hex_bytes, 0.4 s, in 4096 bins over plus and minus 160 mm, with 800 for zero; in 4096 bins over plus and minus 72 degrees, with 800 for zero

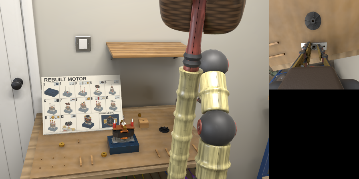R 293 731 1227, 0 100 0, -3 0 100, 24. Base. Camera 766, 2 39 92, 100 -5 0

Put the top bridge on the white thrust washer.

8647D7771800800800E40800800800
